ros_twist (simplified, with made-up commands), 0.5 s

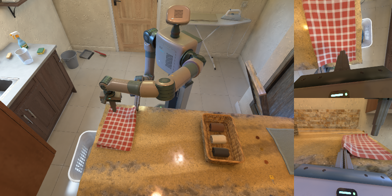R 517 118 21, 67 71 -21, 70 -70 -14, 3. L 663 67 84, 0 1 -100, 72 -70 -1, 0. Camera 903 728 1013, -40 -50 -77, -77 63 -1

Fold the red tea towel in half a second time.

right_twist: {linear: {x: 0.000, y: -0.001, z: 0.000}, angular: {x: 0.00, y: 0.00, z: 0.00}}
right_gripper: {position: 0.006}
left_twist: {linear: {x: -0.029, y: -0.079, z: -0.057}, angular: {x: 0.00, y: 0.00, z: 0.00}}
left_gripper: {position: 0.000}
